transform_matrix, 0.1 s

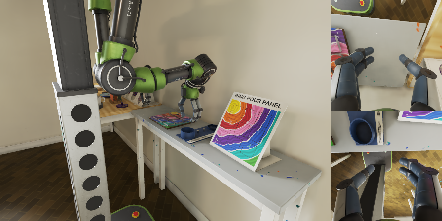R 313 -165 154, 0 0 -100, 6 -100 0, 55, tips 0 -37 145, 12 36 147, -12 36 147. L 392 419 87, 0 0 -100, 2 100 0, 55, tips 0 36 145, 12 -36 146, -12 -35 147. Base. Camera -198 -737 420, 53 79 -30, 83 -56 0
right matrix: 0.998 0.055 0.002 0.313 0.055 -0.998 0.002 -0.165 0.002 -0.002 -1.000 0.154; gripper: 0.055; thumb: 0.000 -0.037 0.145; index: 0.012 0.036 0.147; middle: -0.012 0.036 0.147
left matrix: -1.000 0.018 0.001 0.392 0.018 1.000 0.003 0.419 -0.001 0.003 -1.000 0.087; gripper: 0.055; thumb: 0.000 0.036 0.145; index: 0.012 -0.036 0.146; middle: -0.012 -0.035 0.147
base: 0.000 0.000 0.000

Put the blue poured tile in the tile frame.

done
